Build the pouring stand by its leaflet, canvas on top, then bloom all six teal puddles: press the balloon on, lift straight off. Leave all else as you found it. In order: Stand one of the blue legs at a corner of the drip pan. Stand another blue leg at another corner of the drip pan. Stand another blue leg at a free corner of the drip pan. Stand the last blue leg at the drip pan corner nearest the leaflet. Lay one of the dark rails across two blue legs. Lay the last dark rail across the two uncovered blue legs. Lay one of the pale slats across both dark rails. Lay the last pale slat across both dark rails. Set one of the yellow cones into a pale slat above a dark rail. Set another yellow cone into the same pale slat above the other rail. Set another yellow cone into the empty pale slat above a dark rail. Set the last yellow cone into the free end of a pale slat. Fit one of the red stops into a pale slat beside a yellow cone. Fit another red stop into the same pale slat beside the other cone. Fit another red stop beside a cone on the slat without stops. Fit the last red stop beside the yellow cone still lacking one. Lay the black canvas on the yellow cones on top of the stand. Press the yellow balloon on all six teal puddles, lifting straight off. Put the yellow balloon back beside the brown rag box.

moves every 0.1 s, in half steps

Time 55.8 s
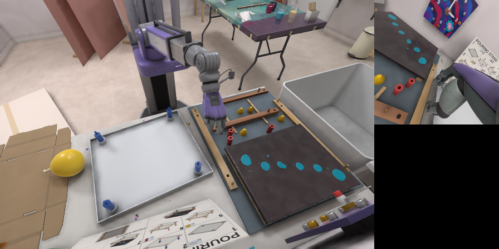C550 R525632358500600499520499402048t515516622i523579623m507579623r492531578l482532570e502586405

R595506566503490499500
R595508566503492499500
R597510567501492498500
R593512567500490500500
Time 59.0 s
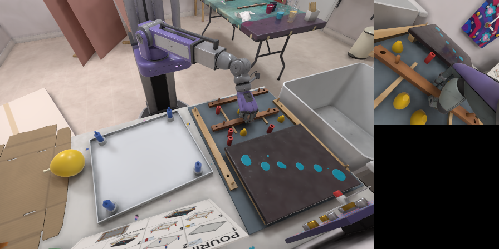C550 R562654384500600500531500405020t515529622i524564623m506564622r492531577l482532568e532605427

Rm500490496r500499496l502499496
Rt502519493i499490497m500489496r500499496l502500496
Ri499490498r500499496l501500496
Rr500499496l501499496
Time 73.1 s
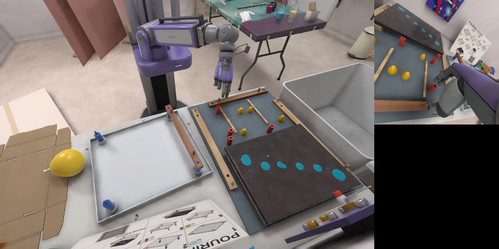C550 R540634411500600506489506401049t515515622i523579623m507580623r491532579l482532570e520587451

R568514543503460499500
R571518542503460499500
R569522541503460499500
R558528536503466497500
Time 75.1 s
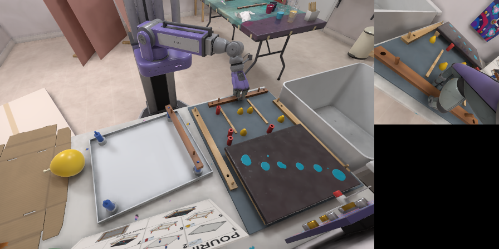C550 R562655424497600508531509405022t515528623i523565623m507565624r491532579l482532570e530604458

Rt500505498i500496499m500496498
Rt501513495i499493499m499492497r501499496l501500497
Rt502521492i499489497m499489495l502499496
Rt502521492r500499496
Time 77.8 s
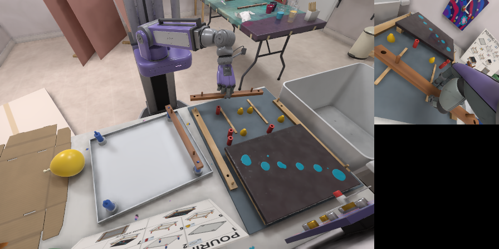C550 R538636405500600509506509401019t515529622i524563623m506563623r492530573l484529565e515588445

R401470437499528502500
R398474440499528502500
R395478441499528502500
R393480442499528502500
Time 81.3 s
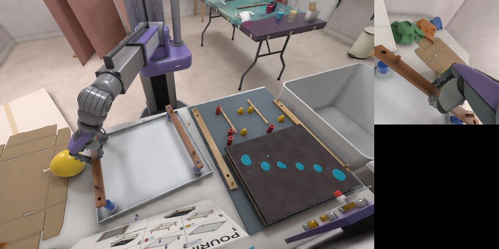C550 R415633324508600504409509460019t515529622i524563623m506563623r492530573l484529565e436585362

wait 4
R501500503498500504500
R503506503497498507500
R503510503497498507500
R501512503497498505500
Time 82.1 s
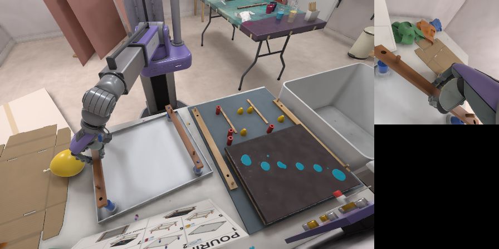C550 R415635325504600502409505459019t515529622i524563623m506563623r492530573l484529565e438587363

R501516503498500504500
R501522503
R501522503
R499522502
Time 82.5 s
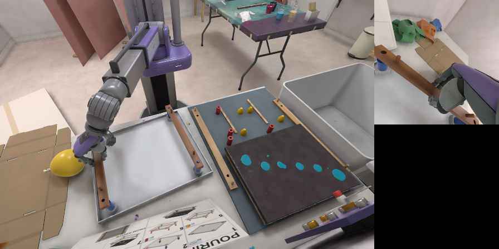C550 R415639325503600501409503459019t515529622i524563623m506563623r492530573l484529565e439591364

R499518502
R499512502
R500504500
R500504500
hold
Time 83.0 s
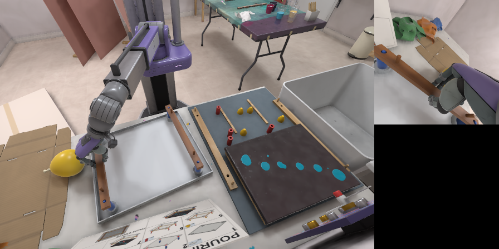C550 R415641325503600501409503459019t515529621i524563623m506563623r492530573l484529565e439593364

hold
Rt501511497i499494499m500494498r500500499l500500502
Rt500500501i500499500m500499500r500501500l501500500
Rt500499500i500501500m500501500r500500499l501500500
R500502500r500500499l501500500
Rt500500499i500501500m500501500
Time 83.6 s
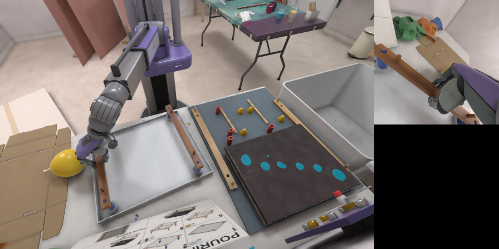C550 R415642325503600502409503459023t515527622i524564623m506564623r492530574l484529564e439593364

Ri500501500m500501500
Rt500497500i500504500m500504500
hold
Rm500504500r500500501l500501501
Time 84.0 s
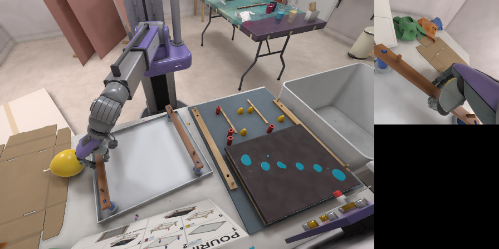C550 R415642325503600502409503459029t514525622i524568623m506568623r492530574l484529564e439593364

Rt501500500r499501502l499502503
Ri500501500r499501503l499501503
R499496502
Ri500501500r500500502l500501502
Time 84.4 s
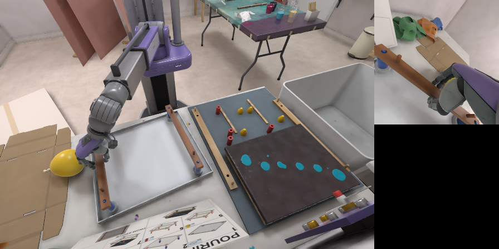C550 R415642325503600502409503459030t515525622i524569623m506570623r491531577l483530567e439593364

R499496502
R499494502
R499492502l500501502
R501486503l499502502
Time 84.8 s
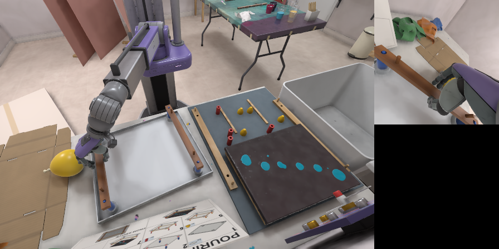C550 R415641325503600502409503459030t515525622i524570623m506570623r491531578l483531569e439593364

R502480501l500501502
R507474494
R515472483
R527476464499500502500
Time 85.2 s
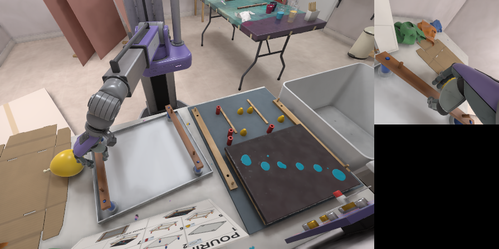C550 R417636322503600502409503459030t515525622i524570623m506570623r491531579l482532570e440589362

R540484446498502504500
R548494439
R549502441497502503500
R538508451
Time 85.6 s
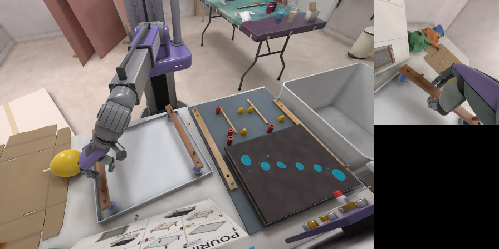C550 R427635311500600500408500460030t515525622i524570623m506570623r491531579l482532570e449588351

R526514468
R515518483500500500500
R507520494
R500520500
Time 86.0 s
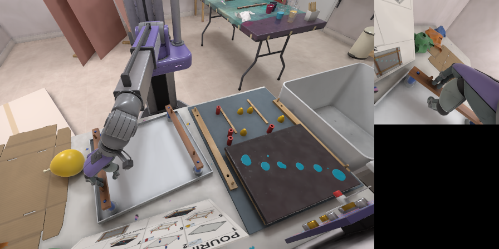C550 R429638307499600500408499460030t515525622i524570623m506569622r491531579l482532570e452591347

R499526502
R501526503
hold
R502516501m501502501
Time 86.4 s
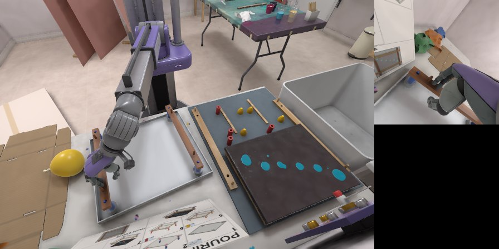C550 R429639307498600499409498460030t515525622i524570623m506569622r491531579l482532570e453592347

R502502501m501502502
R498488508m501503502
R493476519
R482474540m500501500
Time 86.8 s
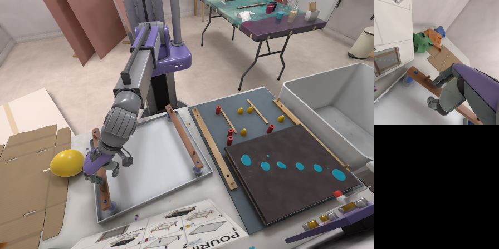C550 R429636309500600500408500460031t515525622i524570623m507571624r491531579l482532570e452590348

R473484563m499499499
R465494581
R463498589
R461498594
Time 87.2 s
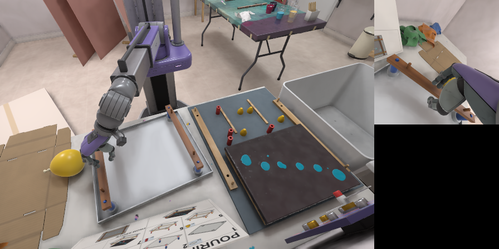C550 R422635325500600500409500460031t515525622i524570623m506570623r491531579l482532570e447588362

R460500596
R460500592
R466500583
R471502568
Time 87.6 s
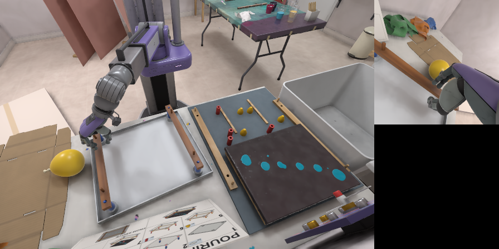C550 R414636342500600500408500460031t515525622i524570623m506570623r491531579l482532570e440589380

R479510550
R486518531
R493524515
R498522504
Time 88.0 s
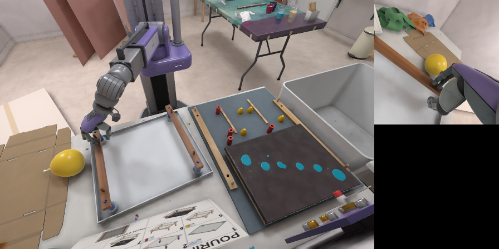C550 R411639348500600500408500460030t515525622i524570623m506569622r491531579l482532570e437592387

R502522501
R502524501
hold
Rm500501502
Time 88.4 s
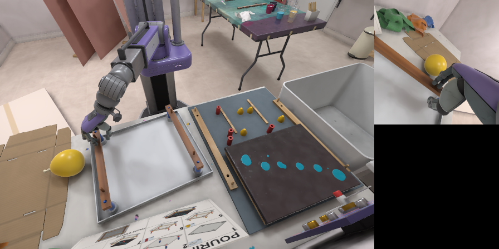C550 R411639348498600498409498460030t515525622i524570623m506569622r491531579l482532570e438593387

hold
hold
R503512499t500496500i500505500m500507502
R503498499t500493500i499510499m500512502
R500484500t500490500i499515499m500517502
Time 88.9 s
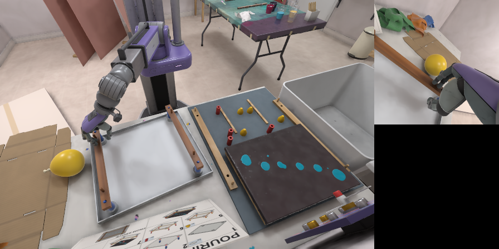C550 R412639348498600499409498460034t515523622i524572623m506571622r491531579l482532570e438592387

R498472499i500510500m501516501
R502464501i500503500m500505499
R511466501m500497499
R530464503i500498500
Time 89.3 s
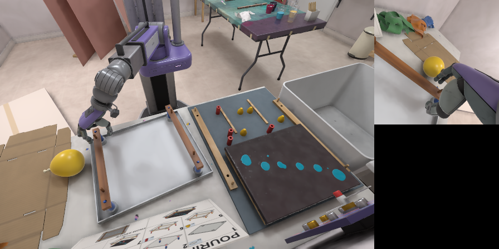C550 R412633347500600500408500460054t515514622i523582623m506585623r491531579l482532570e438587387

R553462505500502500500m500497500
R582470505
R603482506500504500500
R616494507
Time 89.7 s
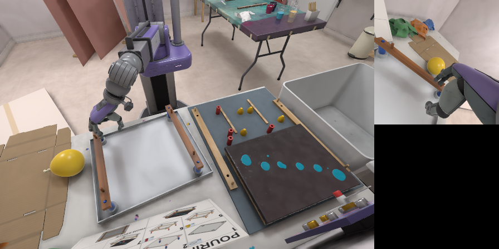C550 R427627348500600500408500461053t515514622i523582623m506582623r491531579l482532570e451582387

R618500506500504500500
R618504506
R620508507501502498500
R618508506501502498500
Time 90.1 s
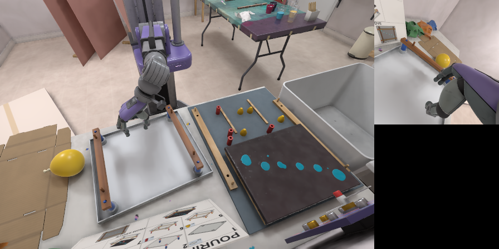C550 R448628350499600500407499463053t515514622i523582623m506582623r491531579l482532570e471583388

R618508506501504498500
R618510506
R618510506501502498500
R616512507501502498500
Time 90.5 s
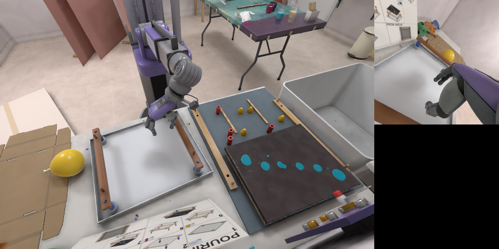C550 R475630352499600500406499465053t515514622i523582623m506582623r491531579l482532570e491585388

R617512505501504498500
R617514505
R616516507501504498500
R613522508
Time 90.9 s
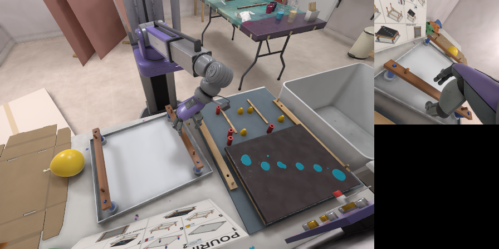C550 R499633353499600500405499468053t515514622i523582623m506582623r491531579l482532570e512587388

R605530506499502497500
R586538504499502497500
R562544504
R534540502
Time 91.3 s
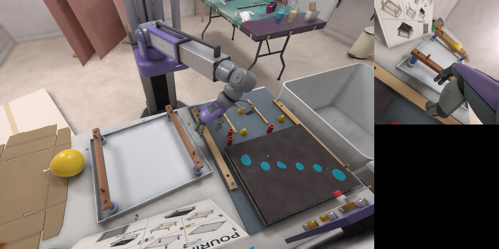C550 R516639354500600500405500469053t515514622i523582623m506582623r491531579l482532570e528593388

R514530502500500500500
R502516501
hold
hold
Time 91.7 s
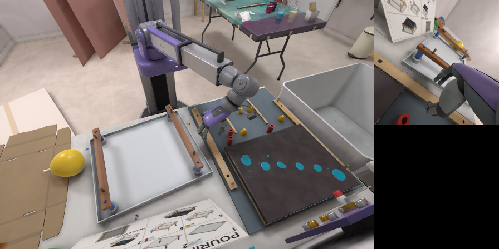C550 R519645355499600500405499469053t515514622i523582623m506582623r491531579l482532570e530597388

hold
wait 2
R496498500
hold
R496498500
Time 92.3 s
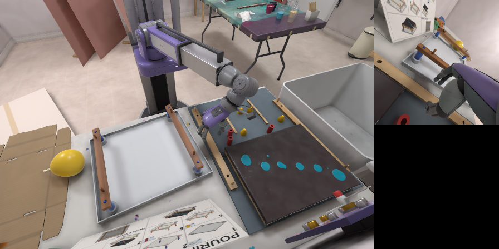C550 R519645355500600500405500469053t515514622i523582623m506582623r491531579l482532570e530597388

hold
hold
R497512501t500502500i500495500m500497500
R497528501t500505500i500491500m500493500
R497540501t500509500i500489500m500490500
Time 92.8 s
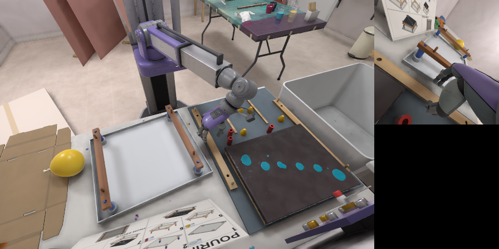C550 R519649354500600500405500469044t515517622i523575623m506577623r491531579l482532570e530599388

R499540502t500509500i500489500m500489500
R498534504501500498500t500507500i500491500m500489500
R499524502t500505500i500497500m500495500
R497514501i500497500m500496500
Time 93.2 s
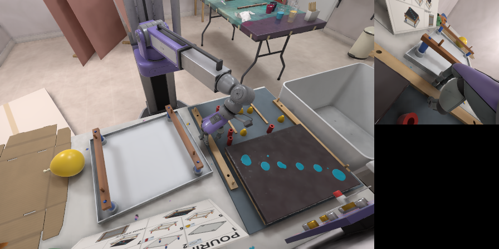C550 R519655355500600500405500469026t515525622i523566623m506566623r491531579l482532570e530605388

R497508501t500503500i500501500m500499500
Rt500504499i500498500m500497499r500500499
Rt501512497i499494499m500493498r500499497l501500498
Rt502520493i499490498m499490496r500499496l501499496
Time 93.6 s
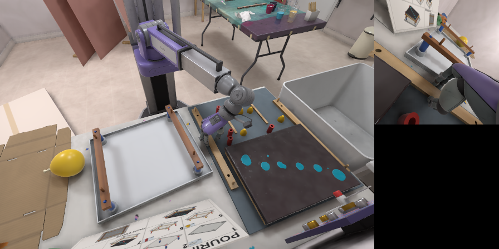C550 R519656355500600500405500469024t515526622i523565623m507565623r491530577l483532569e530606388

Rt502520493m499490496r500499496
Rt502521493i499489498m499488496r500499496l501499496
Ri499489497l502499500
hold
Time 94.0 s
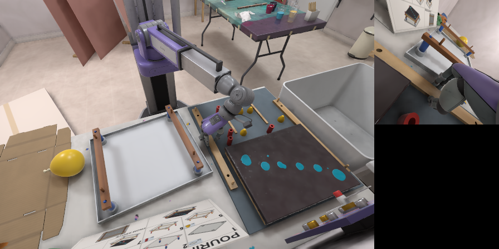C550 R519656355500600500405500469023t515527622i524564623m506564623r492529574l484530565e530606388

hold
hold
Rl501500502
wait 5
R497486501
R496470500500498500500
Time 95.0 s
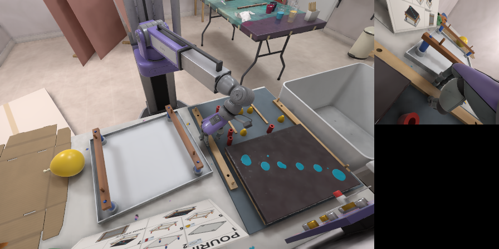C550 R519656355500600500405500469023t515526622i524564623m506564623r492529575l484530566e530606388

R489446495500492500500
R483426490500486500500
R473406483498478499500
R464400477500472500500
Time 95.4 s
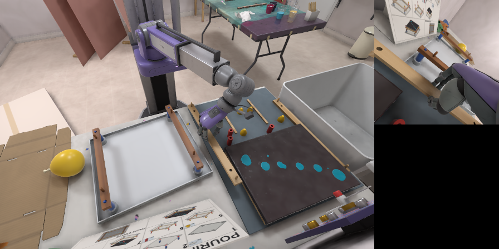C550 R516642352500600500408500461023t515527622i524564623m506564623r492529575l484530566e526594388

R457404474500466500500
R454412470500462500500
R452426469498462499500
R451438468497460501500
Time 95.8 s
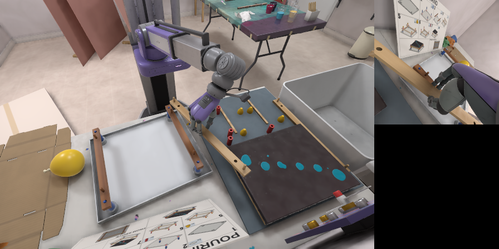C550 R508625346500600501421501439023t515527622i524564623m506564623r492529575l484530566e515579387

R451452468497460501500
R451460468500460500500
R451466468500460500500
R451472468498458499500
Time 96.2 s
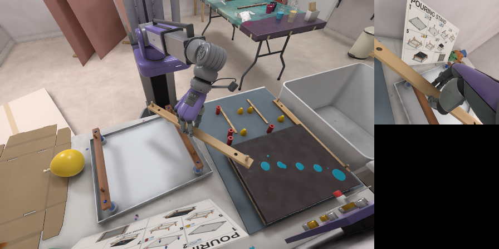C550 R498617339500600501441501420023t515527622i524564623m506564623r492529575l484530566e502572386

R451474468498460499500
R451476468498460499500
R451476468500460500500
R451480468500460500500
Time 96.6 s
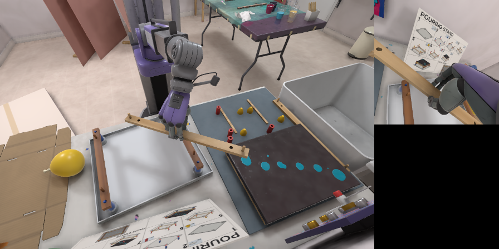C550 R489612333500600501466501406023t515527622i524564623m506564623r492529575l484530566e487569383

R451480468498460499500
R452484469498460499500
R452490469498458499500
R451498468500460500500
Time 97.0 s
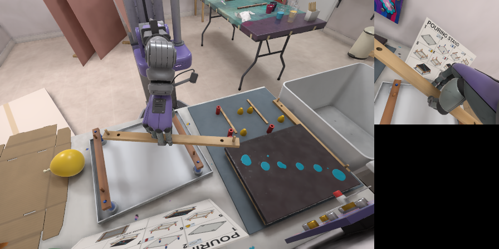C550 R480609326500600500493500400023t515527622i524564623m506564623r492529575l484530566e473566377

R451508468498460499500
R451520468498460499500
R452540469498460499500
R452554469500462500500
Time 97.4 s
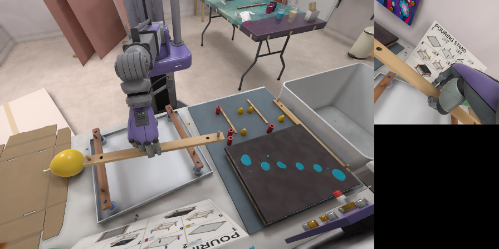C550 R471614319500600500521500402023t515527622i524564623m506564623r492529575l484530566e459570370

R459564474500466500500
R469564481500474500500
R483552490500484500500
R489534495499492502500
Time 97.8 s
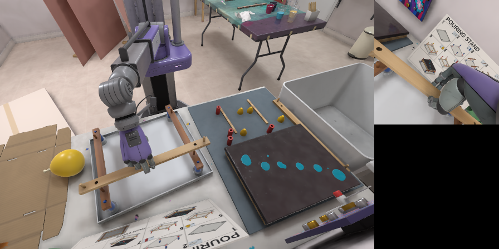C550 R464626314500600500539500408023t515527622i524564623m506564623r492529575l484530566e449581363

R496514500
hold
hold
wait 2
R501498503
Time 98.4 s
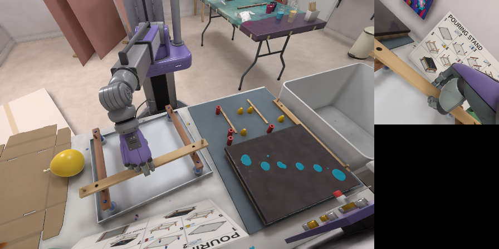C550 R464628314500600500540500408023t515527622i524564623m506564623r492529575l484530566e449582363

hold
R501498503
hold
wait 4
R499502502
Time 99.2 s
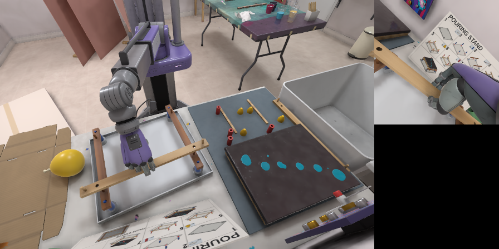C550 R464629314500600500540500408023t515527622i524564623m506564623r492529575l484530566e449583363

R501506503499498502500
R500508504497498503500
R500510504
R499514502499500502500
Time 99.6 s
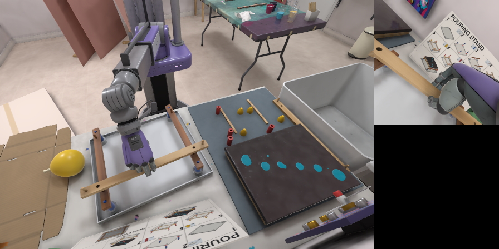C550 R464631315498600499541499409023t515527622i524564623m506564623r492529575l484530566e450584364

R499520502
R499522502
R499520502
R497518501
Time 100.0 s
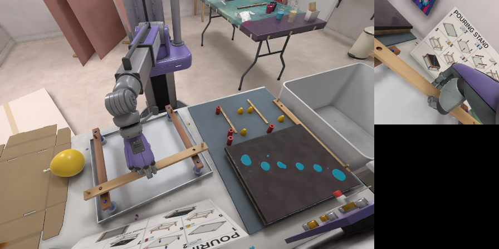C550 R464635314498600499541500409023t515527622i524564623m506564623r492529575l484530566e450588364

R499516502
R499512502
R499508502
hold
